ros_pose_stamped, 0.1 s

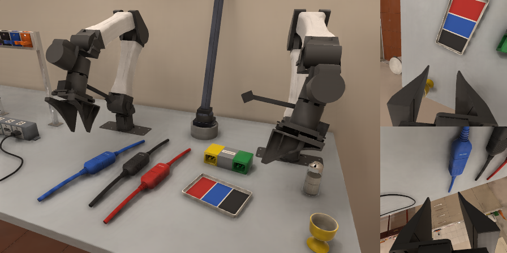R 305 -279 110, 57 12 -81, 1 99 16, 56. L 306 246 127, 37 -20 -91, -92 5 -39, 56. Camera 862 268 445, -85 -32 -42, -35 94 0
right_pose: {position: {x: 0.3052, y: -0.2795, z: 0.1100}, orientation: {x: 0.028, y: 0.952, z: 0.073, w: 0.296}}
right_gripper: {position: 0.0560}
left_pose: {position: {x: 0.3064, y: 0.2456, z: 0.1271}, orientation: {x: -0.657, y: 0.721, z: -0.205, w: 0.073}}
left_gripper: {position: 0.0560}

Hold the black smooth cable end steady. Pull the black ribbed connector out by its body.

right_pose: {position: {x: 0.3117, y: -0.2657, z: 0.1057}, orientation: {x: 0.033, y: 0.968, z: 0.082, w: 0.235}}
left_pose: {position: {x: 0.2976, y: 0.1880, z: 0.1266}, orientation: {x: -0.569, y: 0.802, z: -0.146, w: 0.107}}
